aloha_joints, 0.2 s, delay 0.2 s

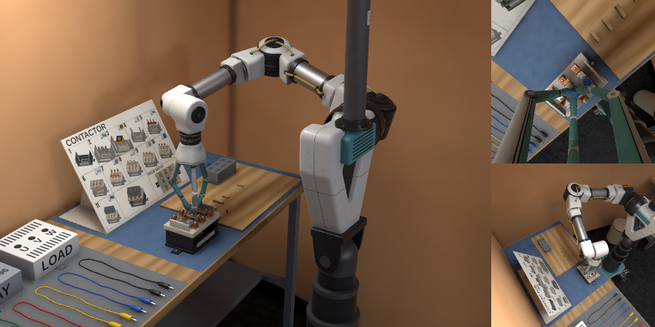R joints 106 18 -106 99 -80 77 58, 444 54 926, 0 0 -100, -94 -35 0, 9, tips 0 -10 199, 11 6 199, -9 6 199. Torso joints 333. Base. Camera -693 1411 1886, 52 -74 -42, -81 -58 2
[1.843, 0.310, -1.849, 1.727, -1.392, 1.339, 1.011, 0.05, 0.000, -0.010, 0.199, 0.011, 0.006, 0.199, -0.009, 0.006, 0.199, 0.333, 0.000, 0.000, 0.000]

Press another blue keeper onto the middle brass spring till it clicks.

[1.846, 0.311, -1.848, 1.730, -1.391, 1.341, 1.012, 0.08, 0.000, -0.013, 0.199, 0.013, 0.008, 0.199, -0.012, 0.008, 0.199, 0.333, 0.000, 0.000, 0.000]
